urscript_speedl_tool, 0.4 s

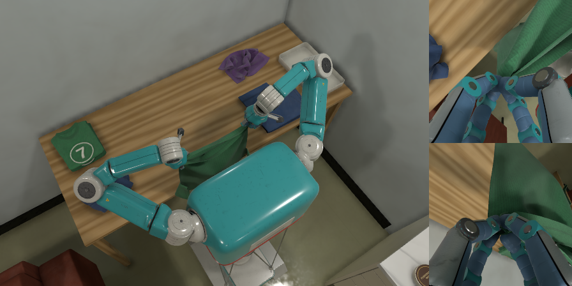R 133 1155 706, -25 96 13, -83 -15 -53, 1, tips 0 -5 123, 5 0 124, 0 9 116, -10 0 123. L -137 1155 543, 0 96 29, 85 -15 50, 0, tips 0 5 115, 2 0 121, 0 -6 125, -10 0 124. Base. Camera 2351, 0 88 47, 100 0 0

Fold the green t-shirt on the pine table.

speedl(in_tool([0.021, -0.014, 0.086, 0.00, 0.00, 0.00]), a=5) # right
rq_move(255) # right
set_thumb([0.000, 0.000, 0.000]) # right
set_index([0.000, 0.000, 0.000]) # right
set_middle([0.000, 0.000, 0.000]) # right
set_ring([0.000, 0.000, 0.000]) # right
speedl(in_tool([-0.020, -0.014, 0.088, 0.00, 0.00, 0.00]), a=5) # left
rq_move(255) # left
set_thumb([0.000, 0.000, 0.000]) # left
set_index([0.000, 0.000, 0.000]) # left
set_middle([0.000, 0.000, 0.000]) # left
set_ring([0.000, 0.000, 0.000]) # left
set_base([0.000, 0.000, 0.000])
